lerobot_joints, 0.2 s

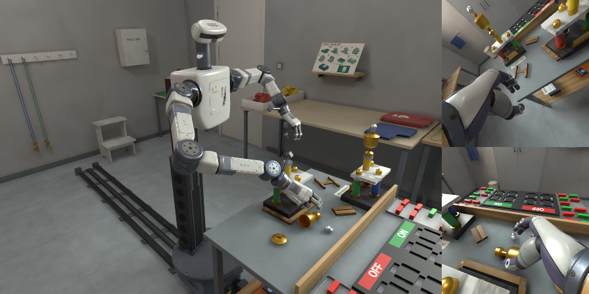R joints 55 45 -82 91 25 -33 105, 638 -145 124, 19 58 -79, 95 -30 0, 71, tips 15 4 124, 24 90 125, 7 90 125, -10 40 66, -21 39 59. L joints 63 89 -88 136 41 -45 51, 402 300 202, 0 0 -100, -97 26 0, 35, tips 15 -22 124, 24 -72 125, 6 -72 126, -10 -40 66, -21 -39 60. Torso joints 809. Base. Camera 870 -1145 775, -50 78 -38, 85 53 -3
{"right_j1.pos": 55.1, "right_j2.pos": 45.0, "right_j3.pos": -81.8, "right_j4.pos": 91.0, "right_j5.pos": 25.0, "right_j6.pos": -32.5, "right_j7.pos": 104.7, "right_grip.pos": 74, "right_thumb_x.pos": 15.0, "right_thumb_y.pos": 3.7, "right_thumb_z.pos": 124.4, "right_index_x.pos": 23.8, "right_index_y.pos": 90.2, "right_index_z.pos": 125.0, "right_middle_x.pos": 6.6, "right_middle_y.pos": 89.9, "right_middle_z.pos": 125.3, "right_ring_x.pos": -9.6, "right_ring_y.pos": 40.0, "right_ring_z.pos": 65.8, "right_little_x.pos": -21.5, "right_little_y.pos": 38.7, "right_little_z.pos": 59.3, "left_j1.pos": 62.9, "left_j2.pos": 88.5, "left_j3.pos": -88.4, "left_j4.pos": 136.1, "left_j5.pos": 41.1, "left_j6.pos": -45.3, "left_j7.pos": 51.0, "left_grip.pos": 36, "left_thumb_x.pos": 15.2, "left_thumb_y.pos": -21.9, "left_thumb_z.pos": 124.0, "left_index_x.pos": 24.0, "left_index_y.pos": -71.6, "left_index_z.pos": 125.2, "left_middle_x.pos": 5.8, "left_middle_y.pos": -72.0, "left_middle_z.pos": 125.6, "left_ring_x.pos": -9.7, "left_ring_y.pos": -39.8, "left_ring_z.pos": 66.1, "left_little_x.pos": -21.4, "left_little_y.pos": -38.7, "left_little_z.pos": 59.5, "t1.pos": 808.5, "forward.pos": 0.0, "left.pos": 0.0, "turn_left.pos": 0.0}

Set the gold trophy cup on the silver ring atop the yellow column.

{"right_j1.pos": 50.9, "right_j2.pos": 42.7, "right_j3.pos": -80.8, "right_j4.pos": 85.8, "right_j5.pos": 20.3, "right_j6.pos": -28.3, "right_j7.pos": 106.5, "right_grip.pos": 74, "right_thumb_x.pos": 15.0, "right_thumb_y.pos": 3.4, "right_thumb_z.pos": 124.7, "right_index_x.pos": 23.7, "right_index_y.pos": 90.2, "right_index_z.pos": 125.0, "right_middle_x.pos": 6.6, "right_middle_y.pos": 89.9, "right_middle_z.pos": 125.2, "right_ring_x.pos": -9.8, "right_ring_y.pos": 39.9, "right_ring_z.pos": 65.4, "right_little_x.pos": -21.2, "right_little_y.pos": 38.9, "right_little_z.pos": 58.8, "left_j1.pos": 62.9, "left_j2.pos": 88.6, "left_j3.pos": -88.4, "left_j4.pos": 136.1, "left_j5.pos": 41.2, "left_j6.pos": -45.3, "left_j7.pos": 51.0, "left_grip.pos": 37, "left_thumb_x.pos": 14.8, "left_thumb_y.pos": -21.2, "left_thumb_z.pos": 124.3, "left_index_x.pos": 23.9, "left_index_y.pos": -71.6, "left_index_z.pos": 125.2, "left_middle_x.pos": 5.8, "left_middle_y.pos": -72.0, "left_middle_z.pos": 125.2, "left_ring_x.pos": -9.8, "left_ring_y.pos": -39.9, "left_ring_z.pos": 65.7, "left_little_x.pos": -21.2, "left_little_y.pos": -38.7, "left_little_z.pos": 59.5, "t1.pos": 808.0, "forward.pos": 0.1, "left.pos": 0.0, "turn_left.pos": 0.0}
